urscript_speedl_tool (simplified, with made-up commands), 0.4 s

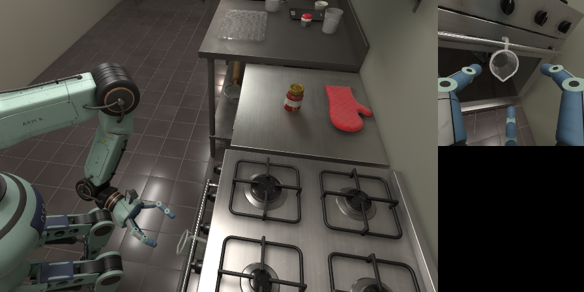R -182 782 361, 83 29 -48, -55 22 -81, 111, tips 0 -64 146, 55 31 146, -54 31 147. Camera 1401, 0 74 68, 100 0 0

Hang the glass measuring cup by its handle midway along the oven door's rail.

speedl(in_tool([0.002, 0.009, -0.030, -0.02, -0.08, -0.04]), a=5)
rq_move(58)
set_thumb([0.000, 0.000, 0.000])
set_index([0.000, 0.000, 0.000])
set_middle([0.000, 0.000, 0.000])
